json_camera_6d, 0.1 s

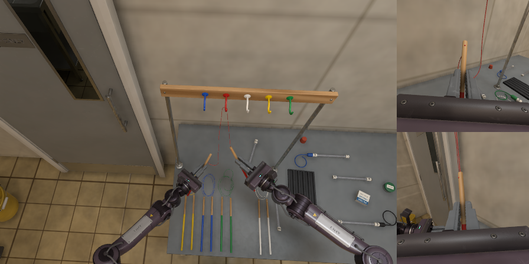R 169 118 1144, -71 -59 37, 70 -64 32, 9. L 23 166 1326, 66 -63 41, 75 57 -33, 9. Base. Camera 1533, 0 -45 -89
{"right": {"position": [0.169, 0.118, 1.144], "rotation": [-0.047, -0.485, -0.873, 0.698, -0.641, 0.319], "gripper": 0.009}, "left": {"position": [0.023, 0.166, 1.326], "rotation": [0.023, -0.525, -0.851, 0.754, 0.568, -0.330], "gripper": 0.009}, "base": [0.000, 0.000, 0.000]}

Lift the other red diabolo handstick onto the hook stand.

{"right": {"position": [0.161, 0.127, 1.195], "rotation": [0.023, -0.425, -0.905, 0.698, -0.641, 0.319], "gripper": 0.000}, "left": {"position": [0.031, 0.161, 1.338], "rotation": [-0.064, -0.426, -0.903, 0.740, 0.587, -0.329], "gripper": 0.000}, "base": [0.000, 0.000, 0.000]}
